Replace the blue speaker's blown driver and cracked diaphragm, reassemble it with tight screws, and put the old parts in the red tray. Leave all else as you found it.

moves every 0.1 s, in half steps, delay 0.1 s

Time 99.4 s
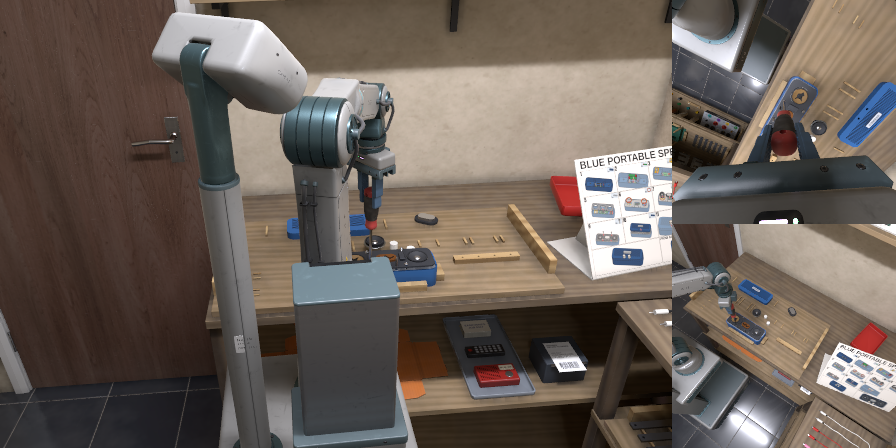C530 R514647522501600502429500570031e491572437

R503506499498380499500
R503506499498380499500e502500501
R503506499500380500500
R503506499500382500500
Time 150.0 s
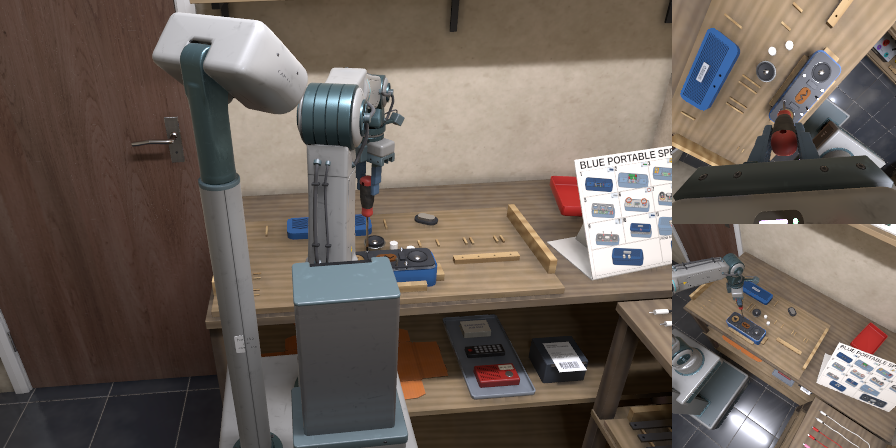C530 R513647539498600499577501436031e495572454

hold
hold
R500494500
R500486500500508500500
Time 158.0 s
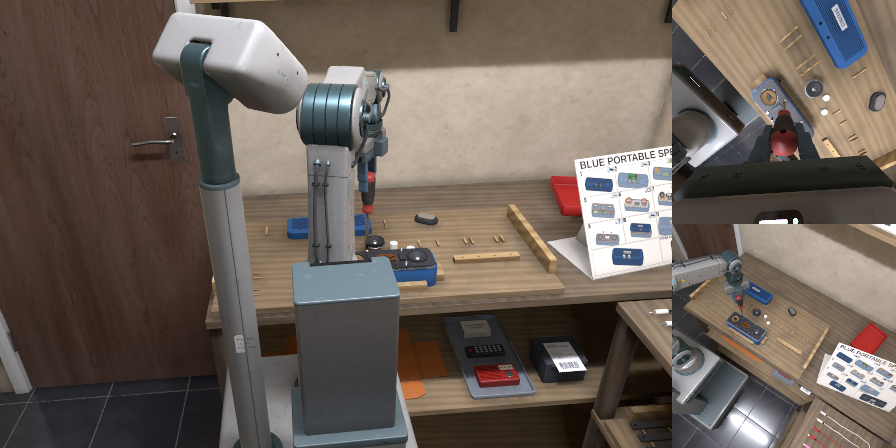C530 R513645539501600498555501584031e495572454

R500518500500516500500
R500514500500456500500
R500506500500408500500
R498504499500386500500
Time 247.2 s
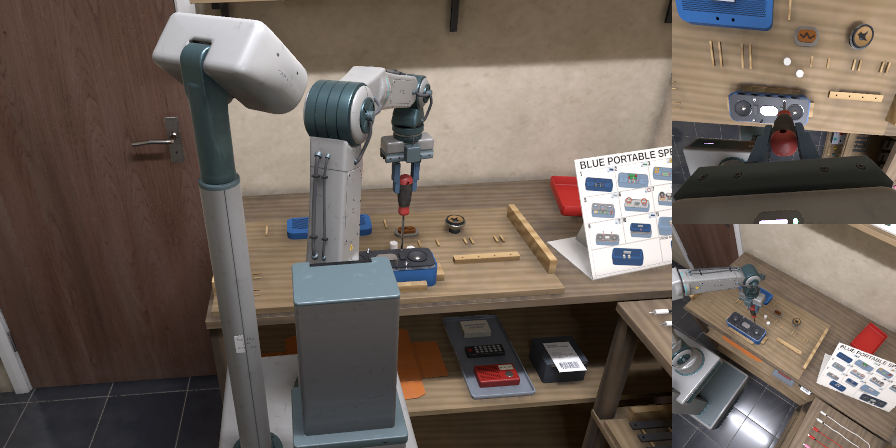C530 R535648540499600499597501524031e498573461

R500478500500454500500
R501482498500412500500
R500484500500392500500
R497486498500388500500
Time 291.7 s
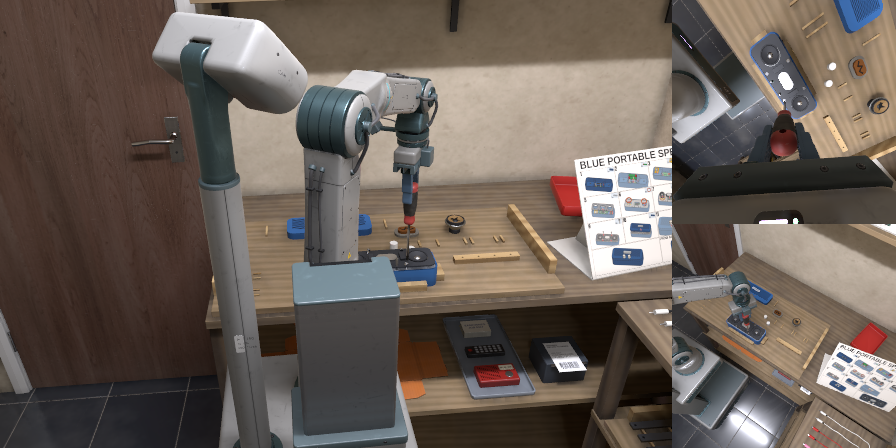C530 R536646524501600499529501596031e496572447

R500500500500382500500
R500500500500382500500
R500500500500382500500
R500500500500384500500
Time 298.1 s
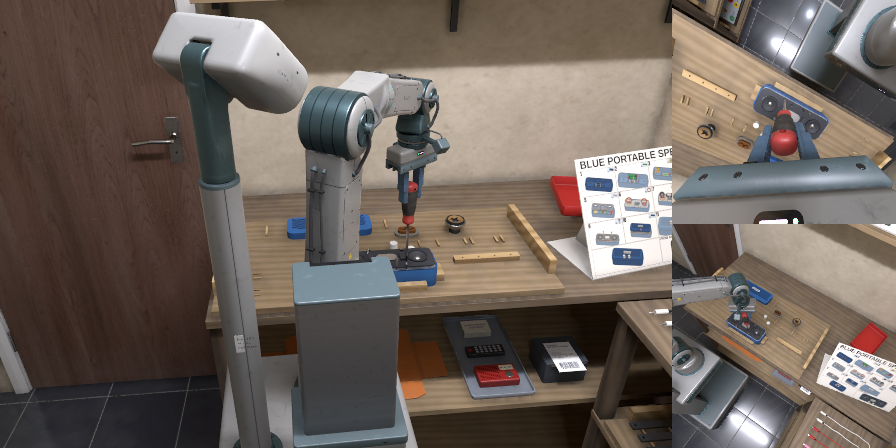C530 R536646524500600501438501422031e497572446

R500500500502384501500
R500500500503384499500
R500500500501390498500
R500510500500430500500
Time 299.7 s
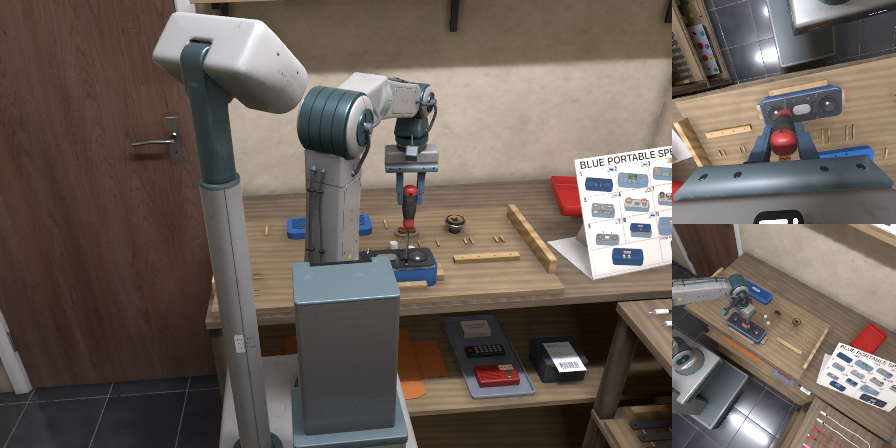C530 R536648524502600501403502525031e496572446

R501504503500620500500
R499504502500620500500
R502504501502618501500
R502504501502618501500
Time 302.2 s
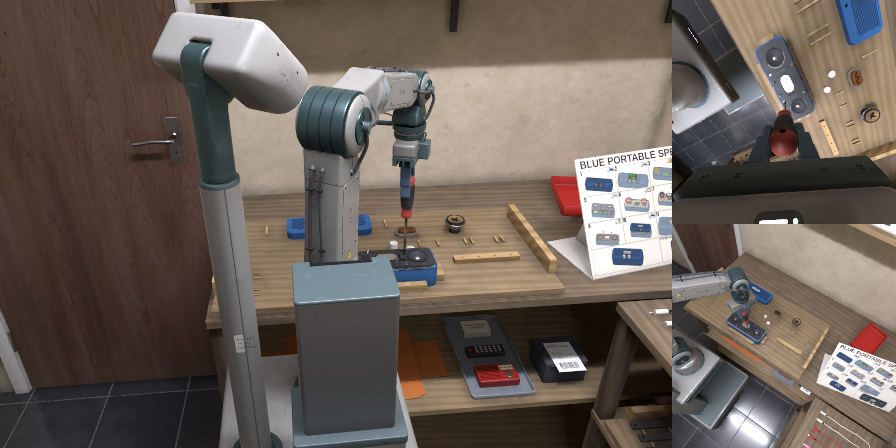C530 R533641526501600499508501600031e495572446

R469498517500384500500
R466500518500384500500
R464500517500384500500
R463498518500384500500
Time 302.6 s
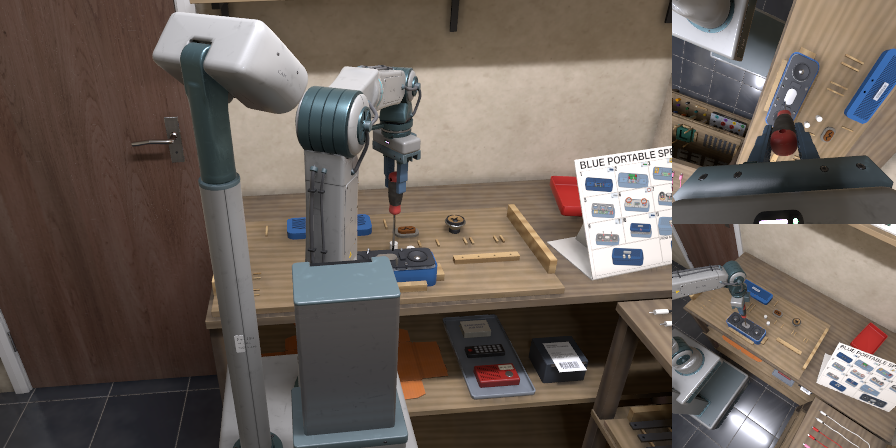C530 R526641529502600500429501570031e495572447

R463498518500384500500
R463498518500384500500
R466498518500384500500
R469498517500384500500
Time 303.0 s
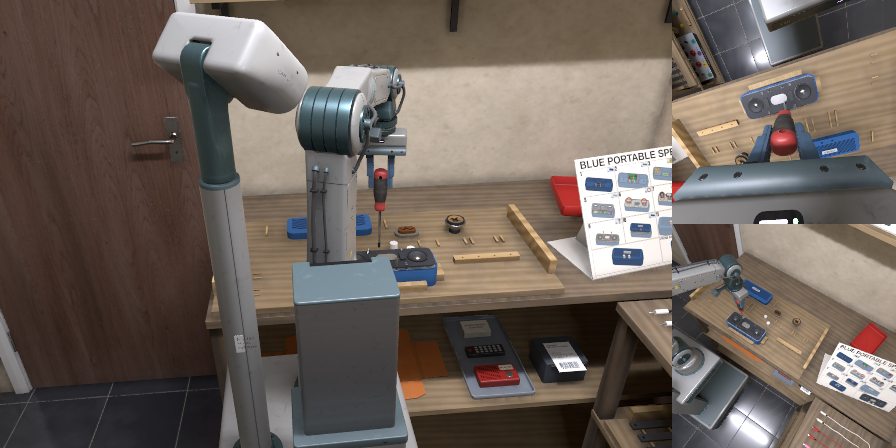C530 R519641533501600501400501501031e495572447

R474498514500384500500
R478498511502384501500
R483502508502384501500
R488506506500384500500
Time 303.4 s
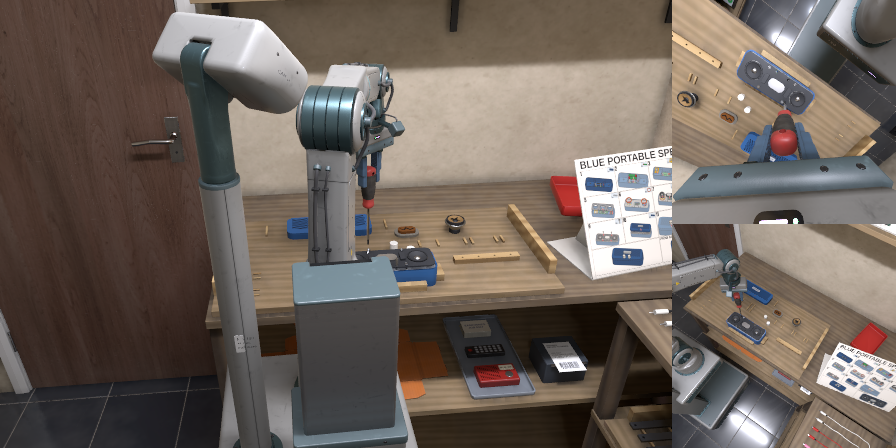C530 R513641536500600502435501424031e495572449

R493508503500384500500
R497508501500384500500
R500510500502384501500
R502512501502392501500
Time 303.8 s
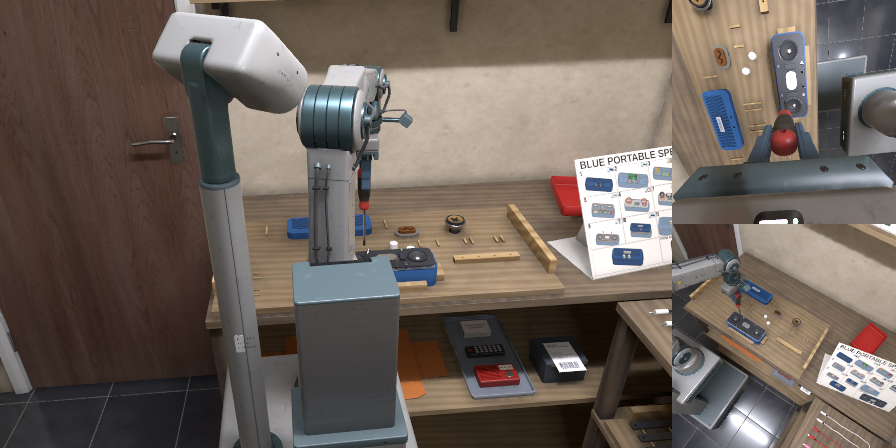C530 R511643537498600501527501404031e495572451

R500508500501432498500
R500502500501474498500
hold
hold
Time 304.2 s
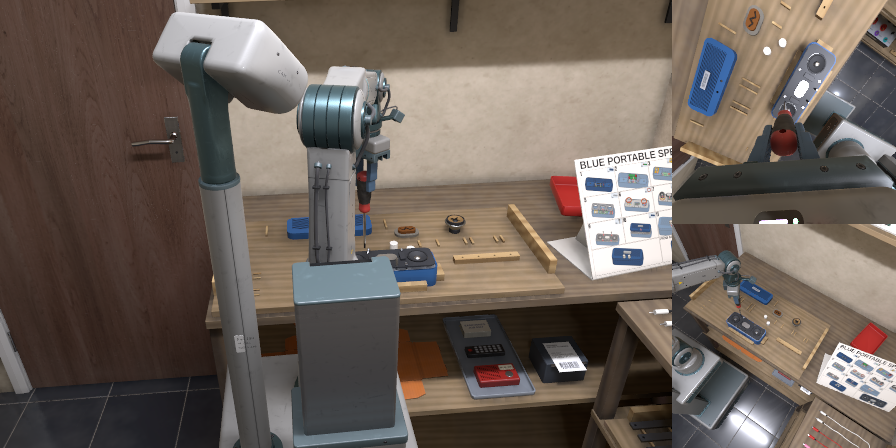C530 R511644537498600501564501423031e495572451

R511498502
R518498505
R520498506
R517500507
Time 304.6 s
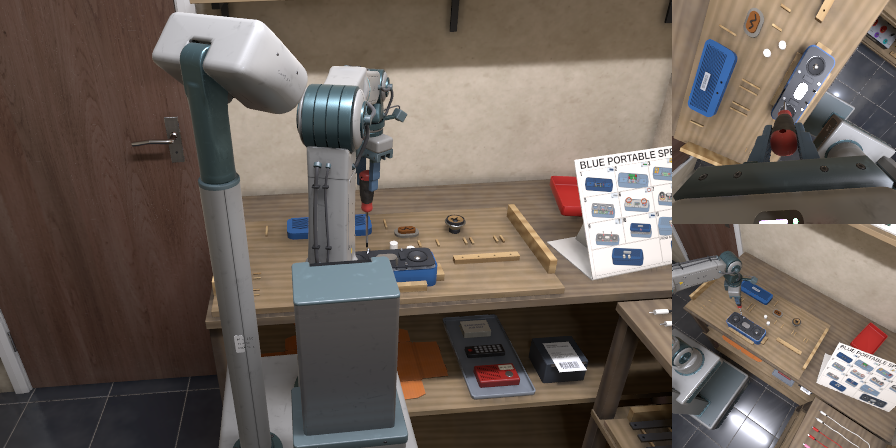C530 R514644538498600500564501423031e495572452

R509508504
R503516502
R500516500
R500512500
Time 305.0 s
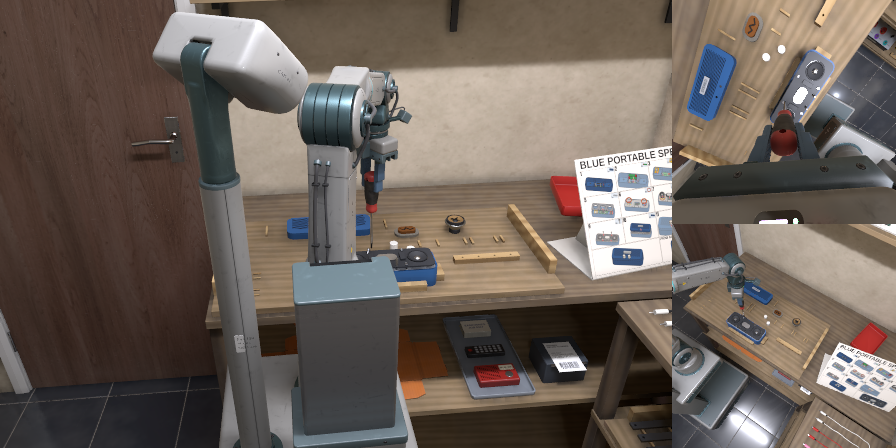C530 R515646538498600501564501423031e495572454

R498508499
hold
R497500501
R497500501
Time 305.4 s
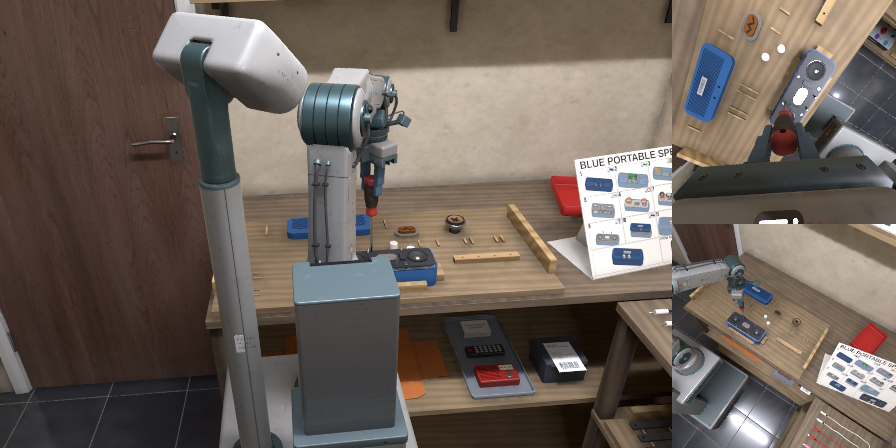C530 R515647538499600501564501423031e495572454

R496498499
R494496498
R496494499
R497494501
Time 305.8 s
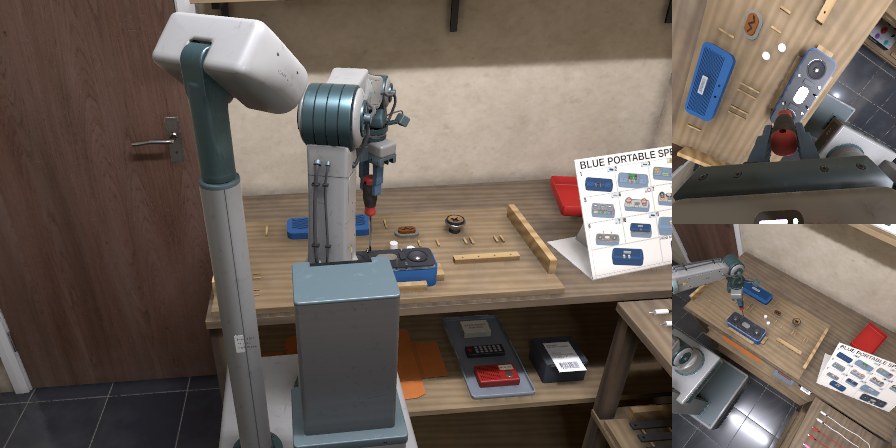C530 R514647538498600501564501423031e495572453

R496496499
hold
R497498501
R497496501
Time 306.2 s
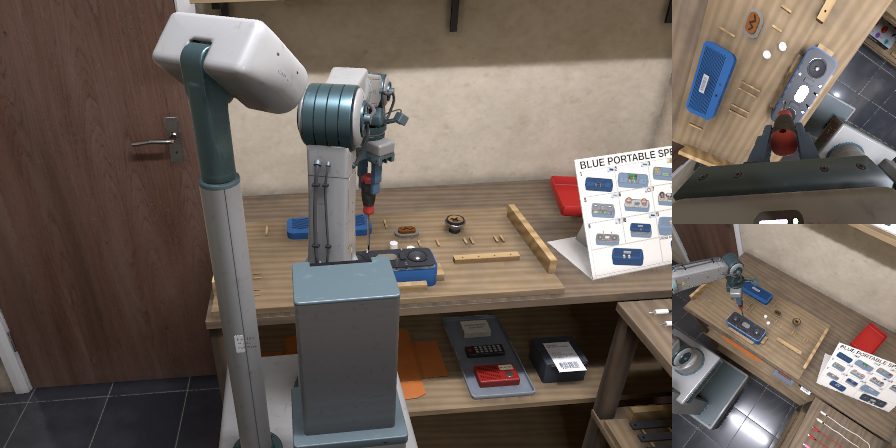C530 R514646538498600501563501423031e495572453

R498490499
R498484499
R492488494
R487494491
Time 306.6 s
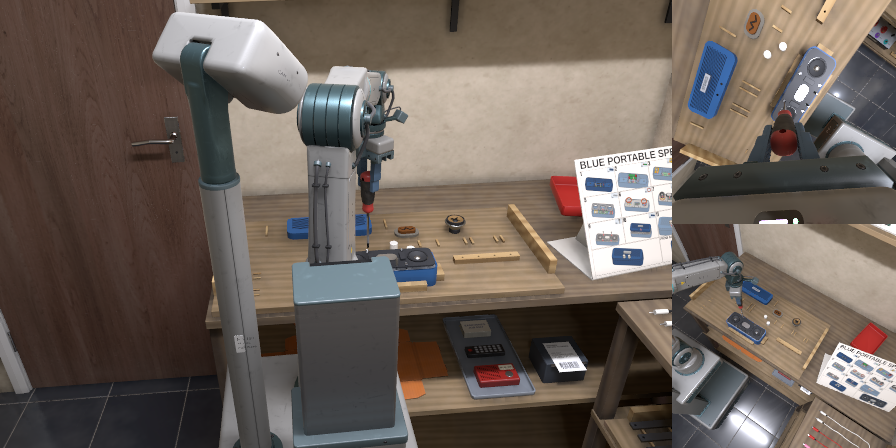C530 R513644538498600501563501423031e495572452

R490498493
R497498498
hold
hold
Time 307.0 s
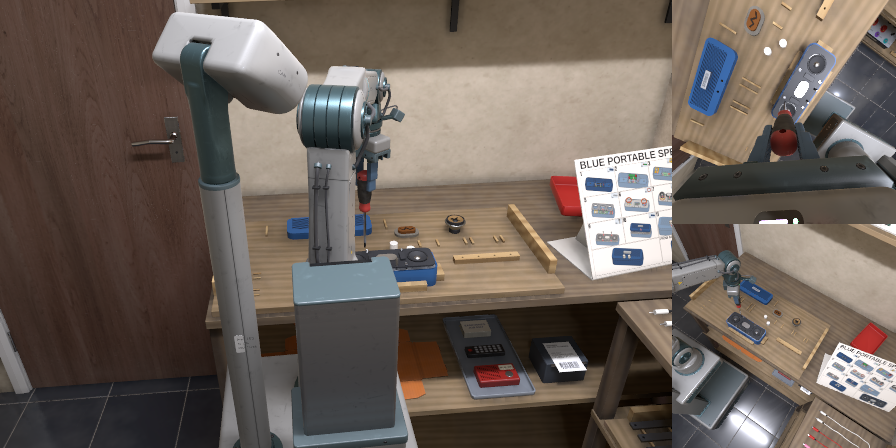C530 R511644537498600501564501423031e495572451

R505502503
R510506507
R509508508
R505506503
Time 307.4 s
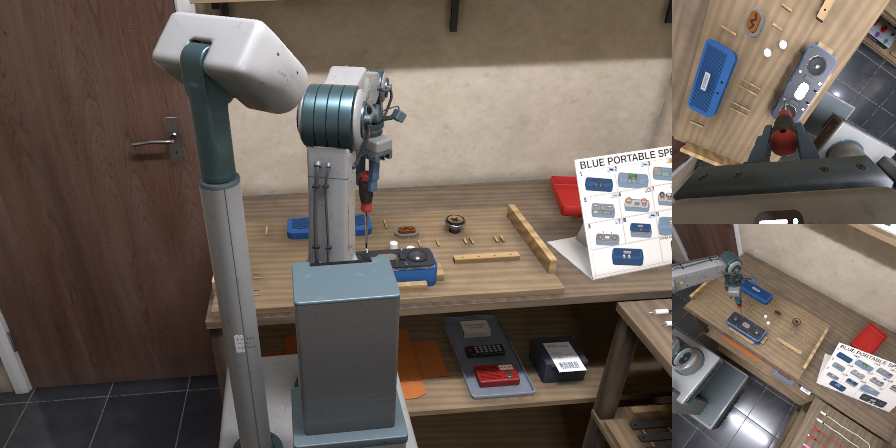C530 R513645538498600501563501423031e495572452

R500512500
R500520500502508501500
R499516502500550500500
R500506500500594500500
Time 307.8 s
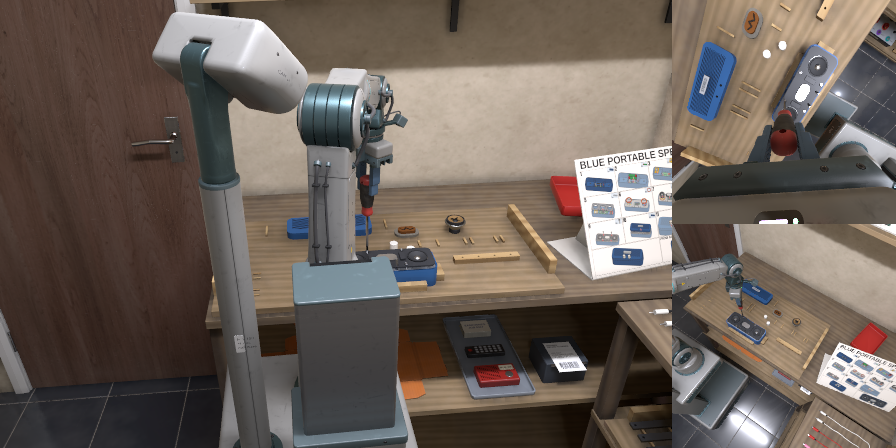C530 R513647538498600501558502418031e495572453

R500504500500616500500
R499504502500620500500
R499504502500620500500
R499504502500622500500
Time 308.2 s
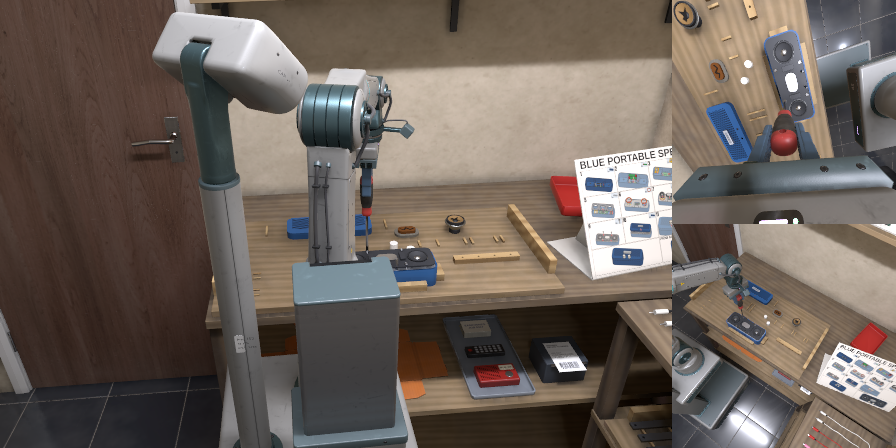C530 R513647538500600502477502403031e495572452

R501504503499622502500
R502504501499620502500
R502504501500620500500
R500504500500620500500
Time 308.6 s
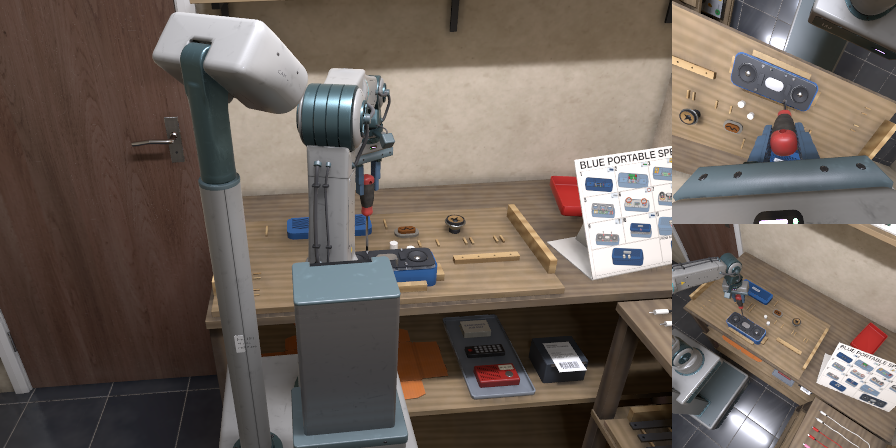C530 R513647539502600501405502468031e495572453

R502504501500620500500
R502504501499620502500
R502504501500620500500
R502504501500620500500
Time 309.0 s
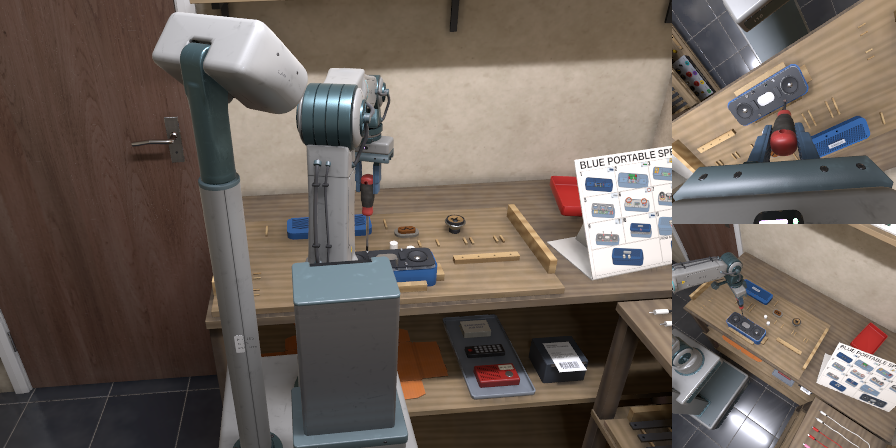C530 R513647539502600500410502544031e495572453

R502504501500620500500
R502504501500620500500
R500504500500620500500
R500504500500622500500
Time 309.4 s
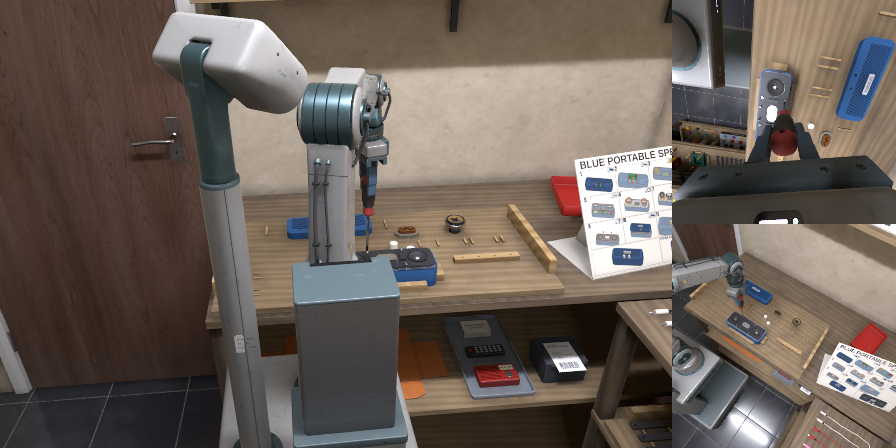C530 R513647539501600498478502598031e495572455

R500504500500622500500
R500504500500620500500
R498504499500620500500
R498504499500612500500
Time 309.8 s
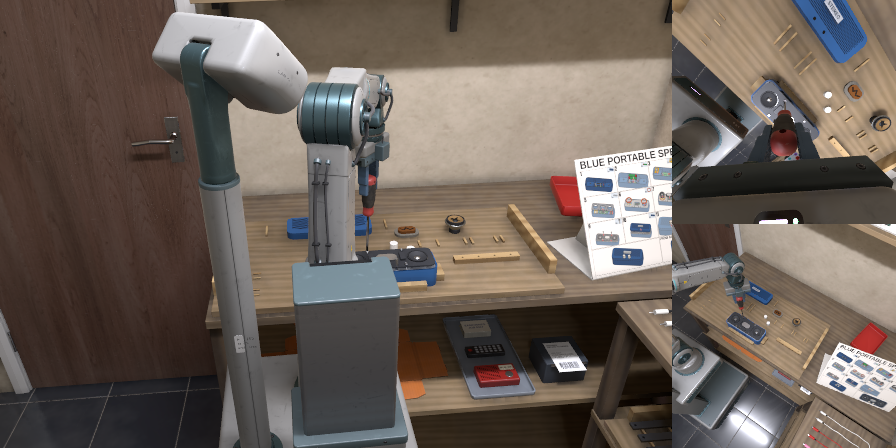C530 R513647538499600498563502577031e495572455

R500504500500570500500
R500504500
R500504500500504500500
hold
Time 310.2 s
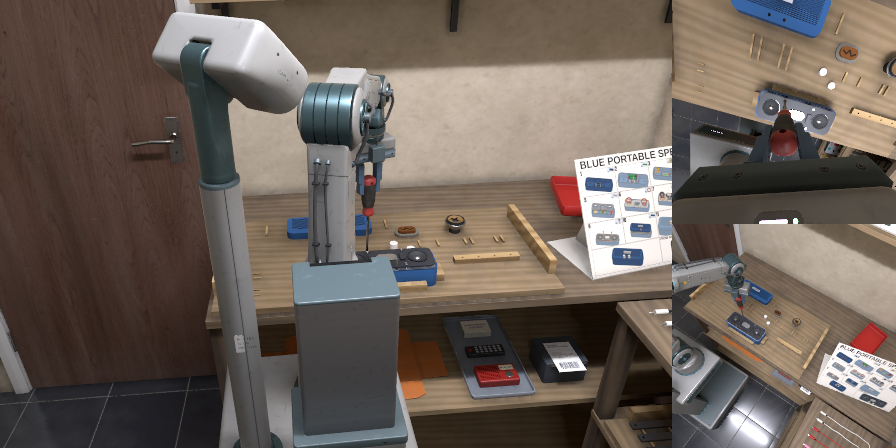C530 R513647538498600498590502544031e495572454

hold
R500494500
R500486500500492500500
R500486500500450500500
R500492500500406500500
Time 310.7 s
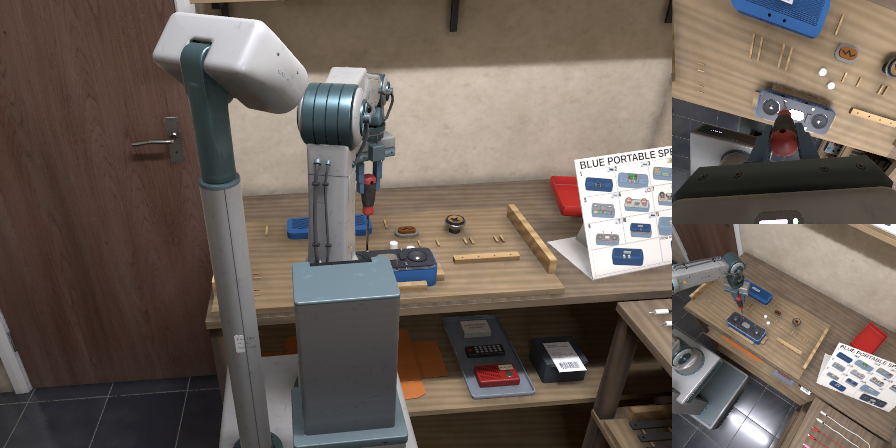C530 R513646538499600498586502550031e495572454

R501498503500386500500
R501500503502384501500
R500500500502384501500
R500498500500384500500
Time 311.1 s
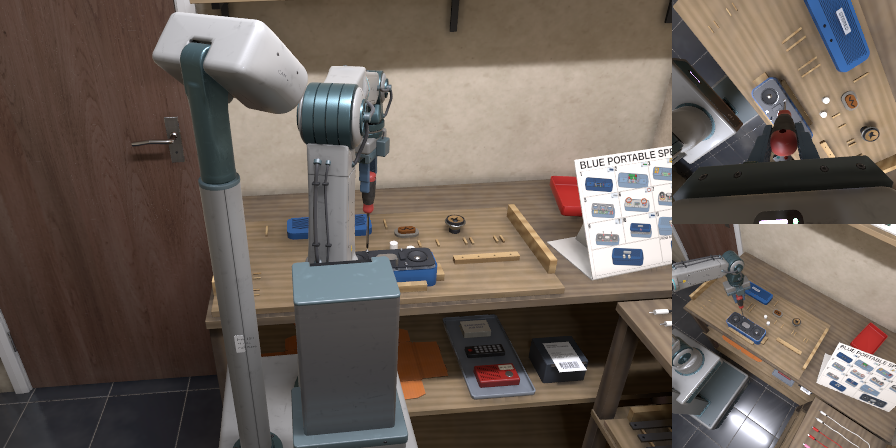C530 R513645539500600498531502595031e495572454

R499498502500382500500
R499500502500382500500
R500500500500384500500
R500500500500384500500
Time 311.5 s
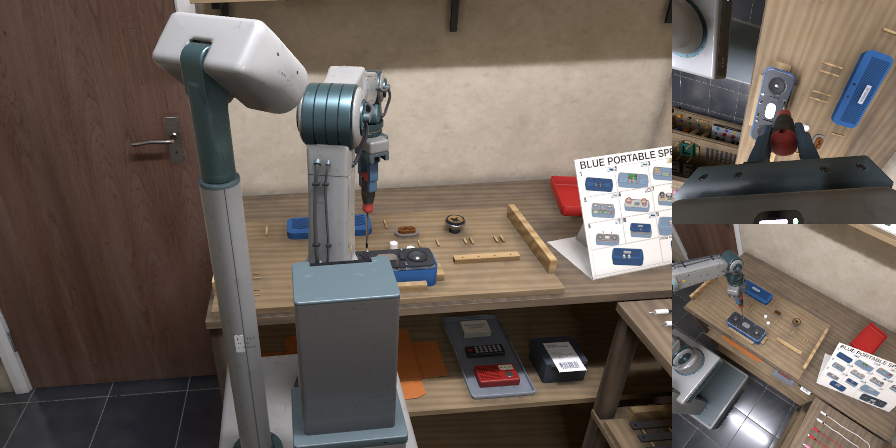C530 R513645539501600499437502578031e495572454

R497500501500382500500
R498500499500382500500
R498498499500382500500
R500500500500382500500
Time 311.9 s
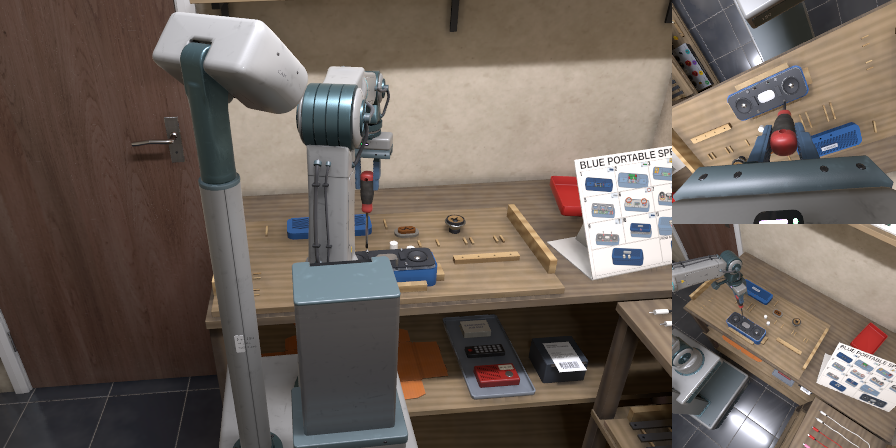C530 R513645539502600500400502501031e495572453

R500500500502384501500
R499500497502384501500
R499498497501382498500
R500498500501382498500
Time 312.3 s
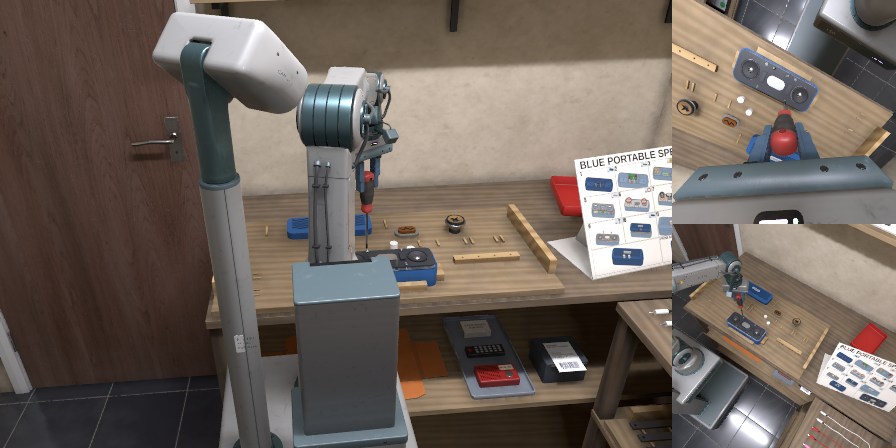C530 R513645539500600502427501431031e495572452

R500500500500382500500
R501500498500382500500
R501500498500384500500
R501500498500392500500
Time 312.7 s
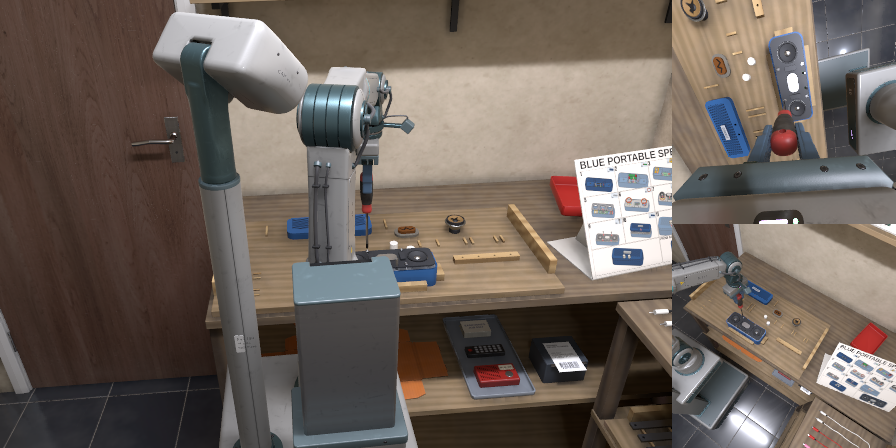C530 R513645538499600502518502402031e495572452

R500510500500432500500
R500518500502482501500
R500514500500544500500
R500504500500592500500
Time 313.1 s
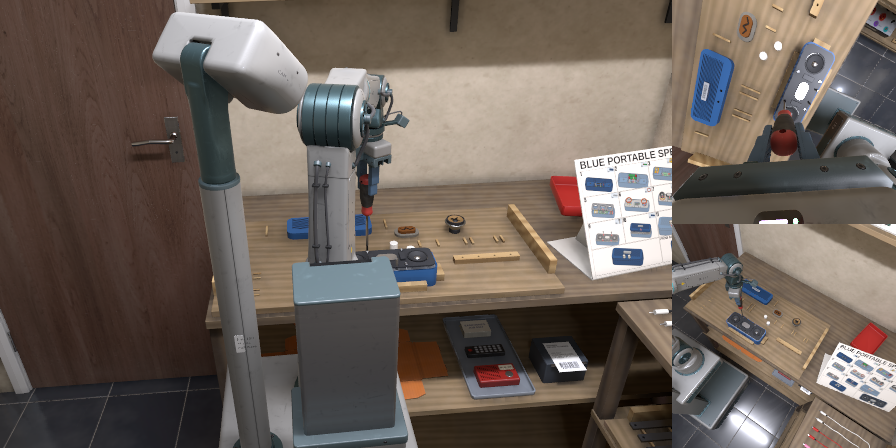C530 R513647538498600501554502416031e495572452

R499506502500614500500
R499506502500618500500
R501506503500620500500
R501504503499620502500
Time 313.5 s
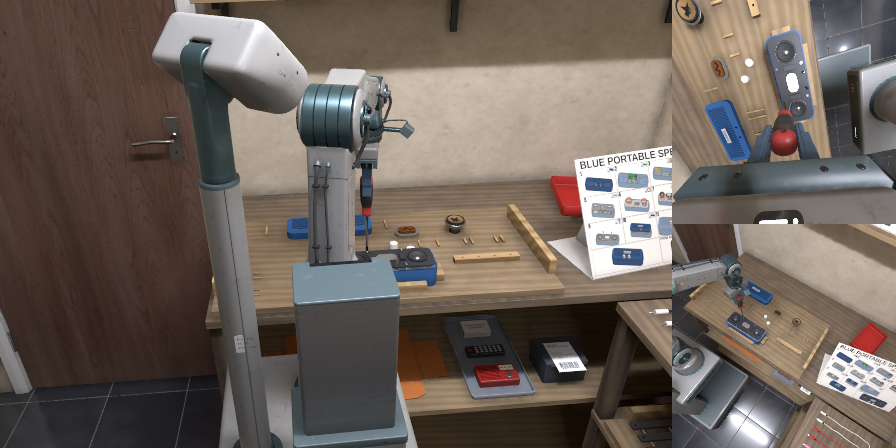C530 R513647538500600502471502404031e495572452

R502506501499620502500
R502506501500620500500
R500506500500620500500
R501506503500618500500
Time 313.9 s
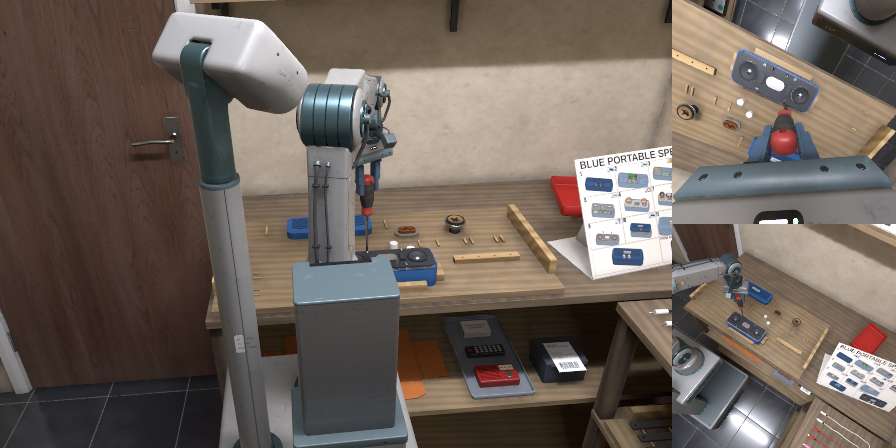C530 R513647539501600502407502463031e495572453

R501504503500618500500
R502504501499620502500
R502504501500620500500
R502504501500618500500
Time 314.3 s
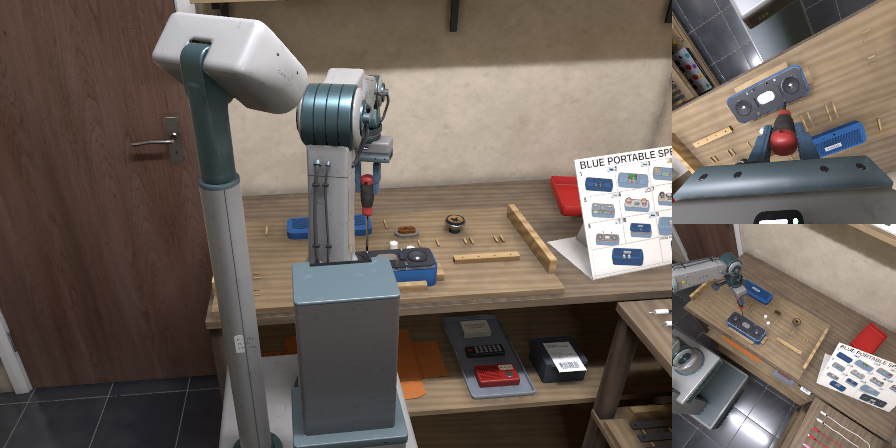C530 R513647539502600500407502538031e495572454

R502504501500618500500
R503504499500618500500
R501504498500618500500
R501504498500620500500
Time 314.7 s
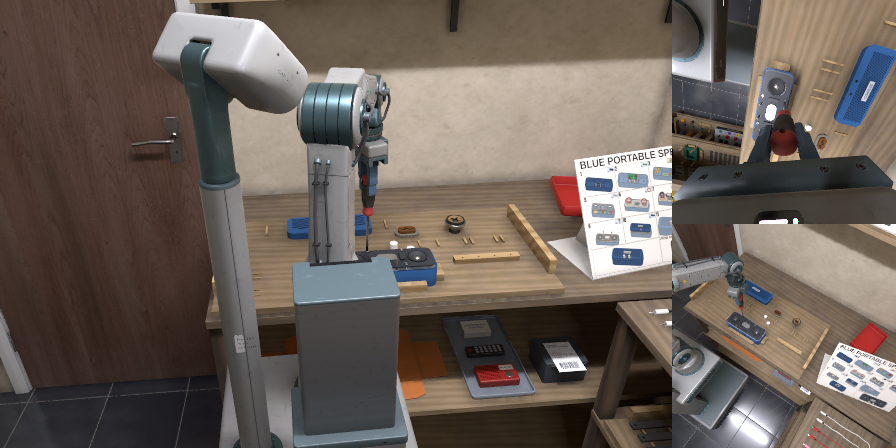C530 R513647539501600498470502595031e495572455

R501504498500618500500
R501504498500618500500
R500504500500618500500
R500504500500610500500
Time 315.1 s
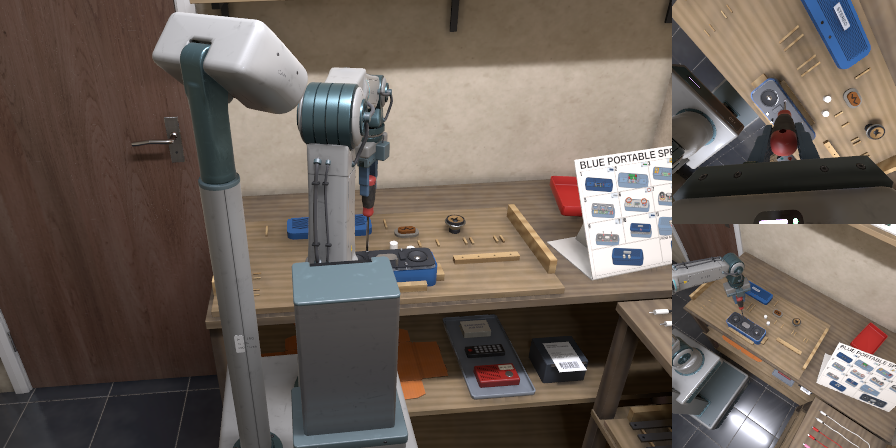C530 R513648538499600498555502583031e495572455

R500504500500568500500
R500504500500524500500
hold
hold
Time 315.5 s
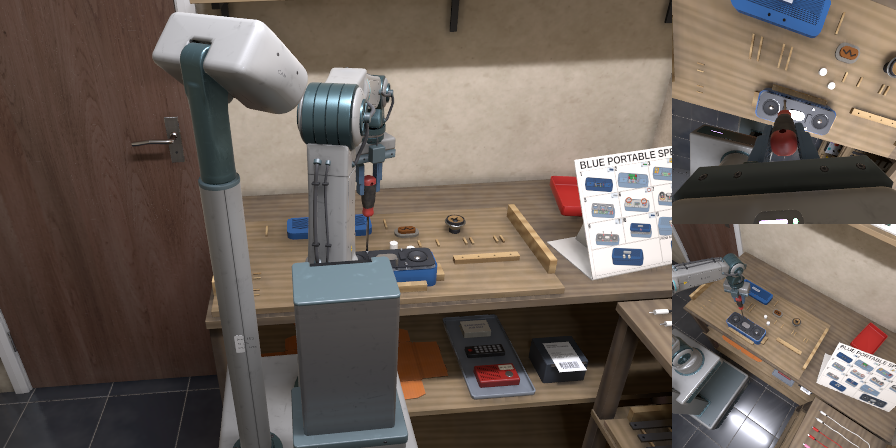C530 R513648538498600499590502544031e495572454

R500494500
R500486500500492500500
R500486500500450500500
R500492500500406500500
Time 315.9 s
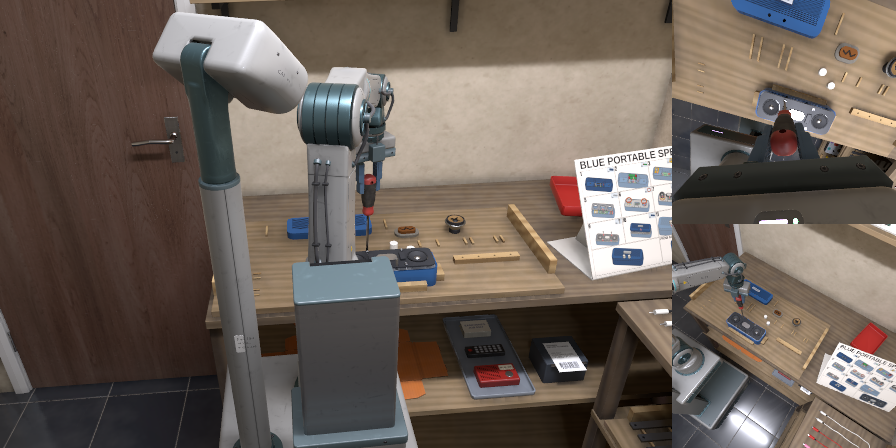C530 R513646538498600498587502550031e495572454

R501498503500386500500
R501500503502384501500
R500500500502384501500
R500498500500384500500
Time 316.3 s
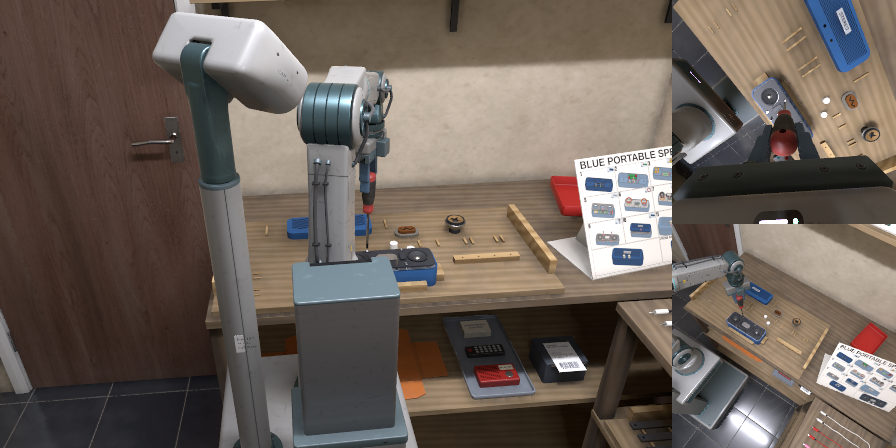C530 R513646539500600498521502598031e495572454

R499498502500382500500
R499500502500382500500
R500500500500382500500
R500500500500384500500
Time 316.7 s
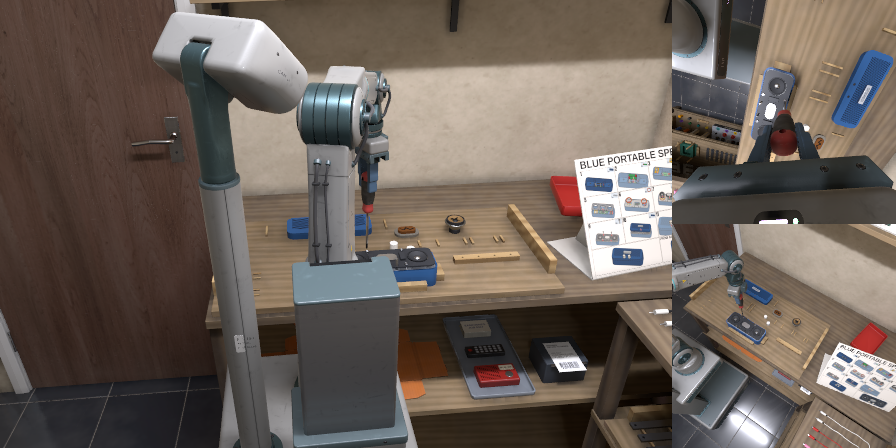C530 R513645539501600499437502578031e495572454

R500500500500384500500
R498500499500382500500
R498498499502382501500
R498498499502382501500
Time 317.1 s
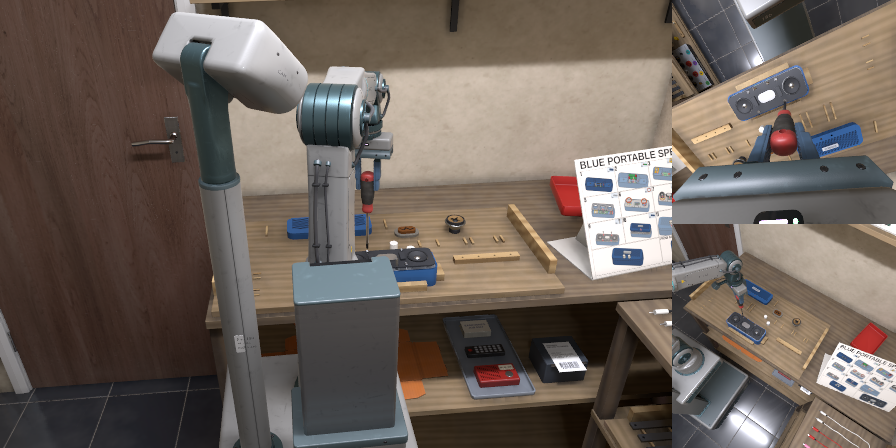C530 R513645539502600500400502501031e495572453

R498500499500382500500
R498500499501384498500
R500500500501384498500
R501498498500382500500
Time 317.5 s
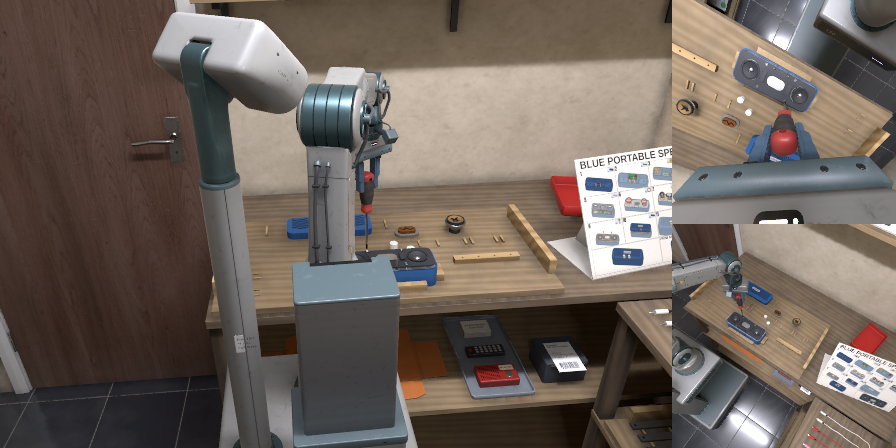C530 R513645539501600502427502431031e495572452

R501500498500382500500
R500500500500382500500
R501500498502382501500
R501500498502392501500
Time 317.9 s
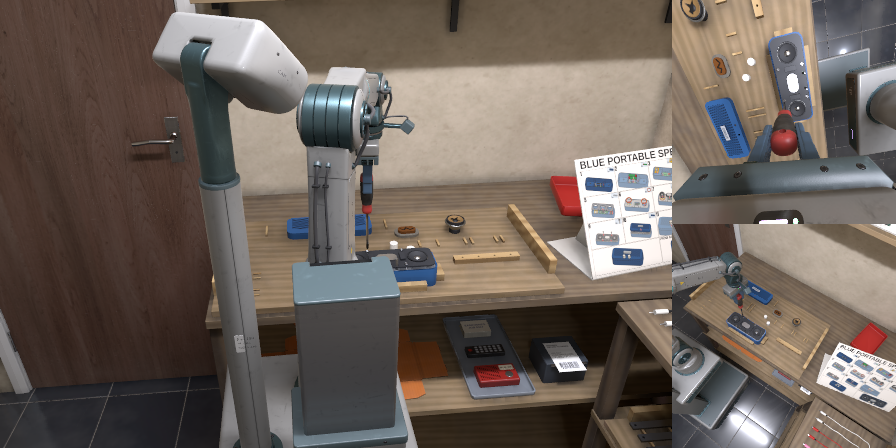C530 R513645538499600502507502400031e495572452

R501510498500432500500
R500518500500482500500
R499514502500544500500
R500504500500594500500
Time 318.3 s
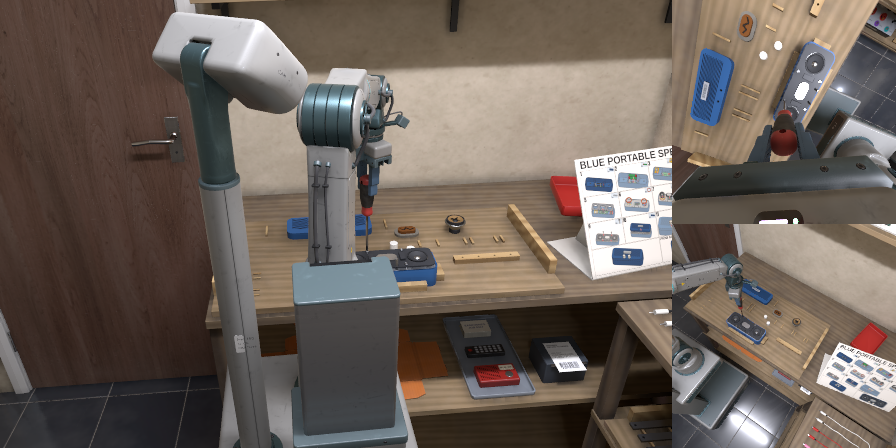C530 R513648538498600501551502414031e495572452

R499506502500614500500
R499506502499618502500
R501506503499618502500
R501504503500618500500
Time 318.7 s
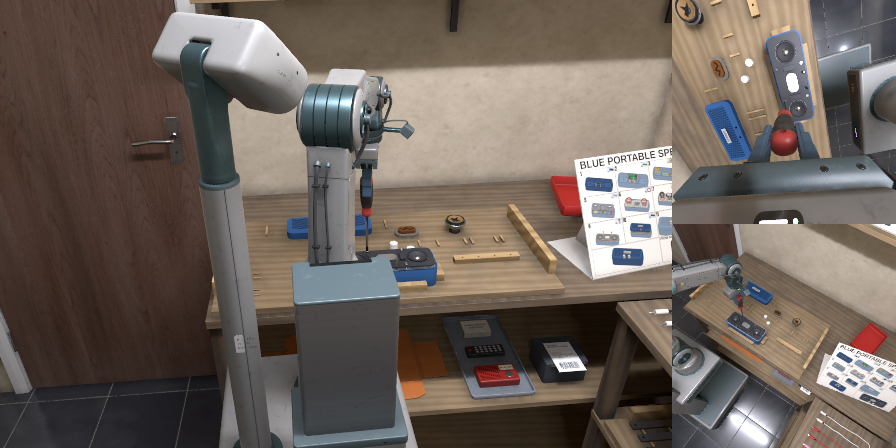C530 R513648538500600502481502402031e495572452

R499504502498620499500
R499504502500620500500
R502504501500618500500
R502504501499618502500
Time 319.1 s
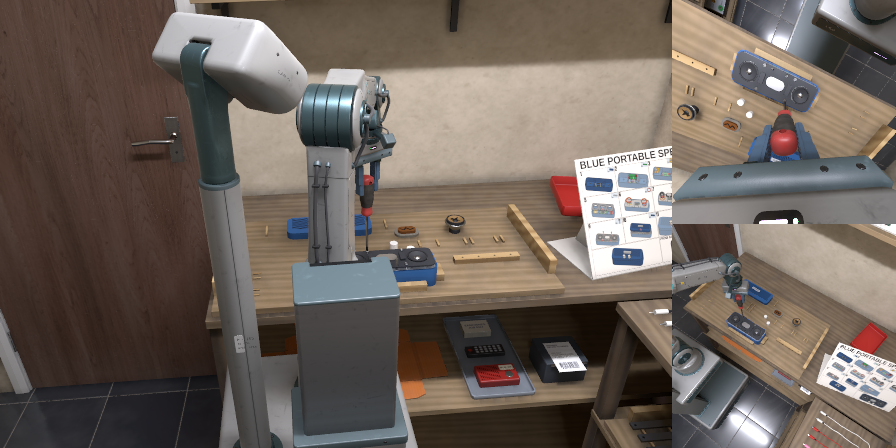C530 R513648539502600502407502463031e495572453

R502504501499618502500
R502504501500618500500
R502504501500618500500
R502504501500618500500
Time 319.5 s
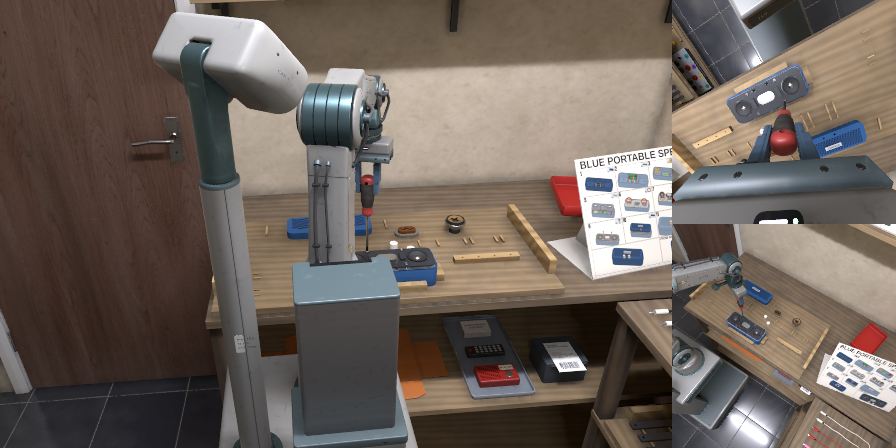C530 R513648539502600500412502548031e495572454

R502504501500618500500
R500504500500618500500
R500504500500618500500
R500504500500616500500
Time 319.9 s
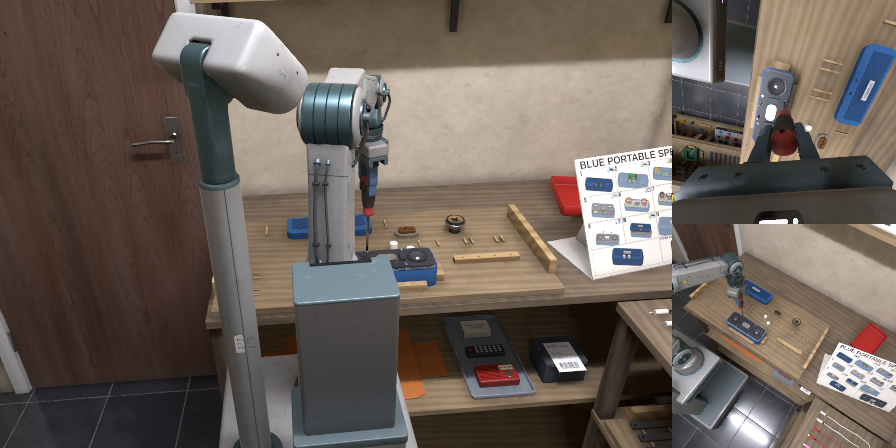C530 R513648539501600498471502596031e495572454

R500504500500616500500
R500504500500618500500
R501504498500618500500
R500504500500610500500
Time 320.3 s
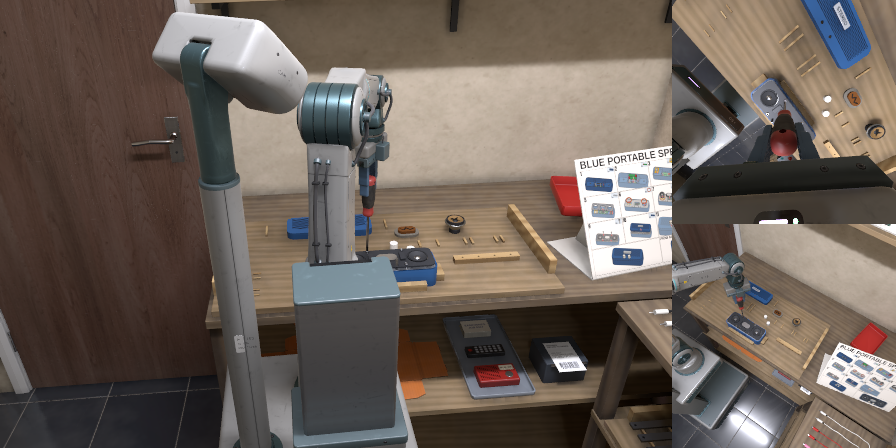C530 R513648538499600498555502583031e495572455

R500504500500568500500
R500504500500524500500
hold
hold
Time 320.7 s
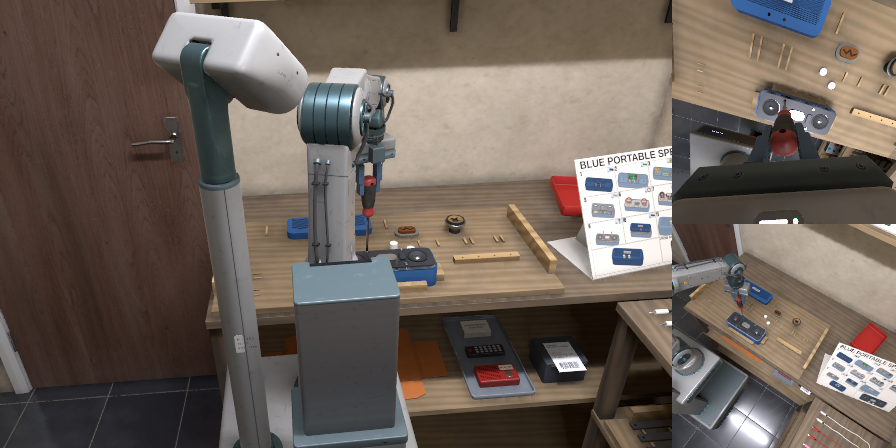C530 R513648538498600498590502544031e495572455

R500494500
R500486500500490500500
R500486500500450500500
R500492500500408500500
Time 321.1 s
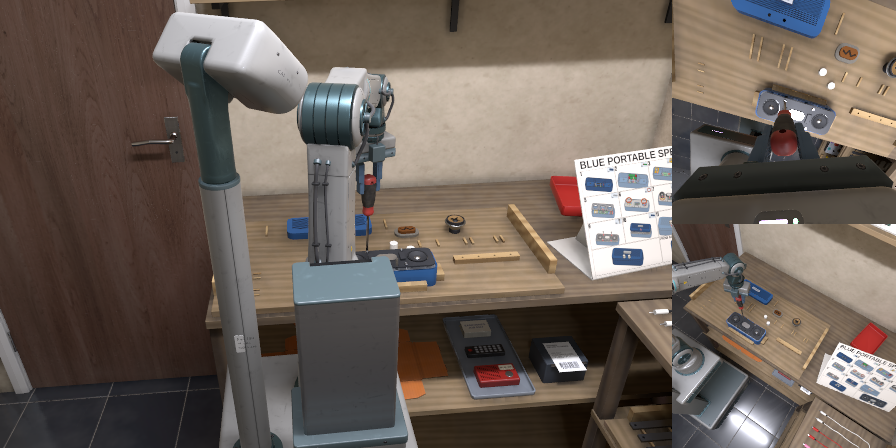C530 R513646538498600498586502550031e495572454

R501498503500386500500
R499500502502382501500
R499500502502384501500
R500498500500384500500
